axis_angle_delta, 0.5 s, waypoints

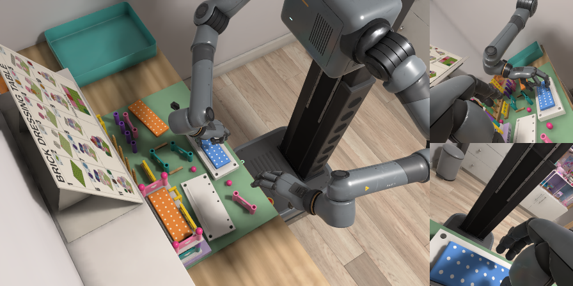R 419 -6 83, 0 0 -100, -99 14 0, 57, tips 17 9 124, 27 82 125, 6 83 125, -13 40 67. L 392 309 256, 14 -31 -94, -37 87 -34, 96, tips 17 13 122, 29 -106 123, 6 -107 125, -18 -107 121. Base. Camera 860 647 1415, -29 -41 -86, -87 49 6

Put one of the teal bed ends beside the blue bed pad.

right position: 1.6 -0.8 1.5; rotation: 0.01 -0.01 -1.00 25.1; gripper: 3.3; thumb: 0.0 1.1 -0.1; index: -0.1 -1.2 0.0; middle: 0.0 -1.3 0.0; ring: 0.0 0.0 0.0
left position: 0.0 0.0 0.0
base: 0.0 0.0 0.0
